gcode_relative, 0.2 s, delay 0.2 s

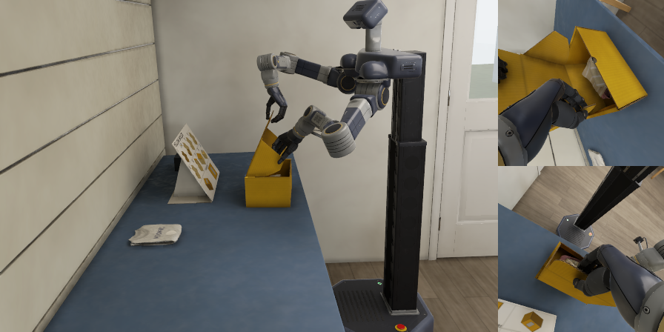R 443 -61 335, 45 -10 -89, -88 9 -46, 9, tips 15 35 124, 21 59 125, 4 58 126, -12 58 122, -28 60 109. L 418 96 189, 59 28 -76, -22 96 18, 0, tips 15 -40 123, 21 -55 125, 4 -56 125, -12 -55 122, -27 -54 109. Base. Camera 497 1956 728, 2 -96 -29, -100 -1 -4

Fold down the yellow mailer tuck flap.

T1 G91 G1 X0.0 Y0.0 Z0.0 A0.0 B0.0 C0.0 S0.0
T1 M100 (thumb) 1.9 20.6 -9.1
T1 M100 (index) -1.0 -9.7 -4.3
T1 M100 (middle) 0.5 -5.3 -2.9
T1 M100 (ring) 0.0 -2.5 0.0
T1 M100 (little) 0.0 -2.5 0.0
T2 G91 G1 X0.0 Y0.0 Z0.0 A0.0 B0.0 C0.0 S0.0
